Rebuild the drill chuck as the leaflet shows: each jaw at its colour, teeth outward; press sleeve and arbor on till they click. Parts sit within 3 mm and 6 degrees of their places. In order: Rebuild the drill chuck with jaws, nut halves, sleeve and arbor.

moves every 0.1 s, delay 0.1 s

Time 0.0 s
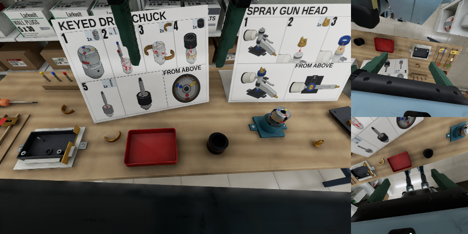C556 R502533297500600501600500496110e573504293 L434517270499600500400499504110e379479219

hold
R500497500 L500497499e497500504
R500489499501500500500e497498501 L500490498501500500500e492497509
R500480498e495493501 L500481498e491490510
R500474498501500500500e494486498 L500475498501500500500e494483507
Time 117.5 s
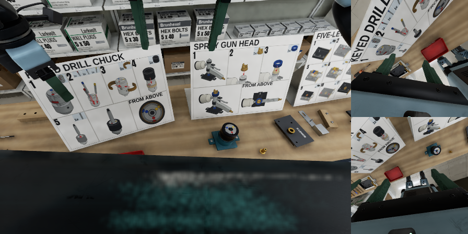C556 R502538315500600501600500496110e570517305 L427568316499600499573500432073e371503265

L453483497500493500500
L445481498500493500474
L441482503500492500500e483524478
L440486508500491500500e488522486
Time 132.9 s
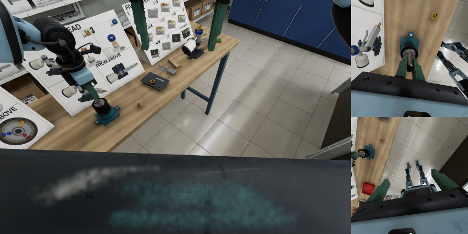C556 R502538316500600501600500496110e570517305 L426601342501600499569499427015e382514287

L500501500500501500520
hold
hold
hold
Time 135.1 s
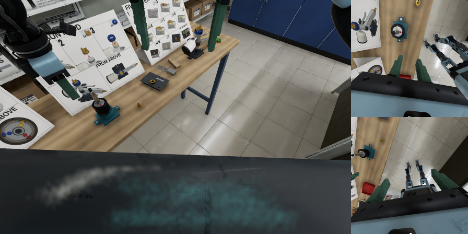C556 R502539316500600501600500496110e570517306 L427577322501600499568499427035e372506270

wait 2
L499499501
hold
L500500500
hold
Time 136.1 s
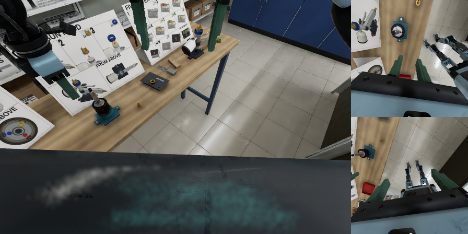C556 R502539316500600501600500496110e570517306 L427577322501600499568499427035e372506270

hold
hold
hold
hold
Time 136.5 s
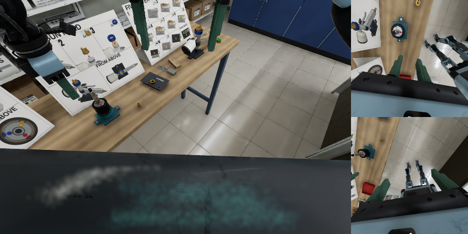C556 R502539316500600501600500496110e570517306 L427577322501600499568499427035e372506270

done
